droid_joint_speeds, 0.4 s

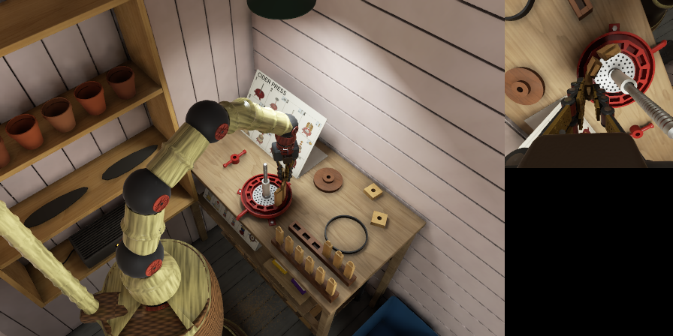R joints 48 24 38 75 0 45 127, 451 -462 148, -1 1 -100, -9 100 1, 13. Torso joints 435. Base. Camera -498 -314 1442, 61 -2 -79, -9 -99 -5

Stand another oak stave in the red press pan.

[0.00, 0.01, 0.03, -0.01, -0.01, -0.04, 0.01, 0.79, 0.000, 0.000, 0.000, 0.000]
